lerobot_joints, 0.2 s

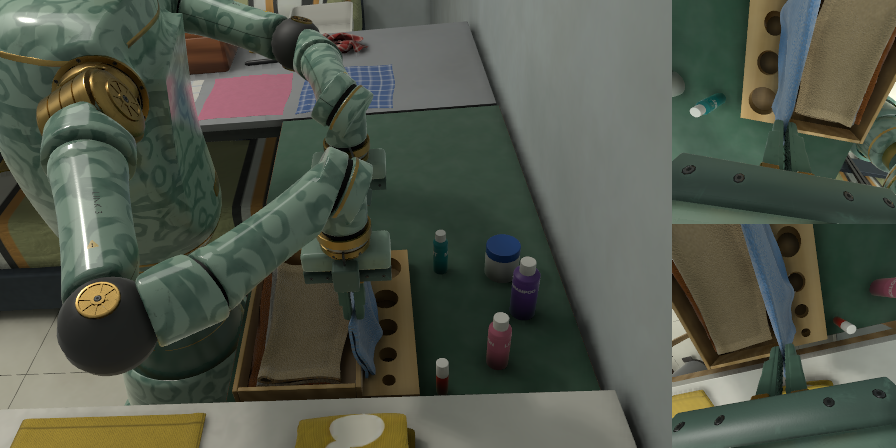R joints 32 78 -30 125 114 -112 -4, 366 -378 919, 0 0 -100, 99 -16 0, 6. L joints 81 -21 -83 66 109 -117 25, 393 -180 917, 0 1 -100, -99 17 0, 4. Torso joints 310. Base. Camera 343 -954 1537, 2 78 -63, 99 -11 -10
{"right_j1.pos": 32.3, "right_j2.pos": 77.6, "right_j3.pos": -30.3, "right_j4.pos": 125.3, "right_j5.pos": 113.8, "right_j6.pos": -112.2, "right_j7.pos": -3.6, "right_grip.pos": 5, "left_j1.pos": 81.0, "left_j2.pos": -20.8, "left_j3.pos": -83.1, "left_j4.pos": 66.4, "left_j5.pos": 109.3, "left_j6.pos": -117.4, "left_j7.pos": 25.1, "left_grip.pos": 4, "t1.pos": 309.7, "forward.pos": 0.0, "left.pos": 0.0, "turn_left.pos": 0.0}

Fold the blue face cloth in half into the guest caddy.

{"right_j1.pos": 28.5, "right_j2.pos": 81.0, "right_j3.pos": -29.7, "right_j4.pos": 128.2, "right_j5.pos": 111.5, "right_j6.pos": -107.0, "right_j7.pos": -4.7, "right_grip.pos": 7, "left_j1.pos": 80.4, "left_j2.pos": -19.7, "left_j3.pos": -84.5, "left_j4.pos": 70.5, "left_j5.pos": 109.6, "left_j6.pos": -117.3, "left_j7.pos": 28.4, "left_grip.pos": 1, "t1.pos": 309.7, "forward.pos": 0.0, "left.pos": 0.0, "turn_left.pos": 0.0}
